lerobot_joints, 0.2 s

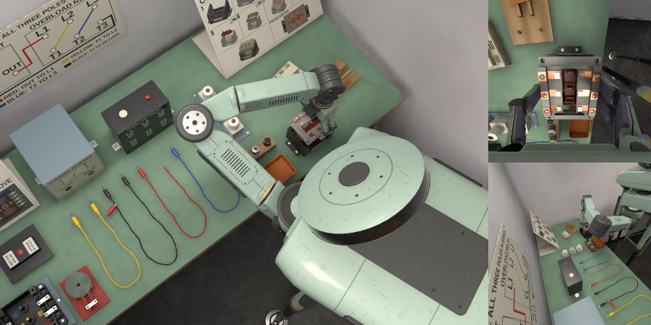R joints -1 108 75 132 67 89 -24, 343 -315 113, 0 0 -100, -94 33 0, 89. Torso joints 618. Base. Camera 180 390 1623, 17 -30 -94, -84 -54 2
{"j1.pos": -0.5, "j2.pos": 107.7, "j3.pos": 75.5, "j4.pos": 131.8, "j5.pos": 67.1, "j6.pos": 88.7, "j7.pos": -23.9, "grip.pos": 75, "t1.pos": 617.9, "forward.pos": 0.0, "left.pos": 0.0, "turn_left.pos": 0.0}

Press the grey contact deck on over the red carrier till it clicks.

{"j1.pos": -0.4, "j2.pos": 107.1, "j3.pos": 77.4, "j4.pos": 133.0, "j5.pos": 69.4, "j6.pos": 87.3, "j7.pos": -24.6, "grip.pos": 67, "t1.pos": 617.9, "forward.pos": 0.1, "left.pos": 0.0, "turn_left.pos": 0.0}
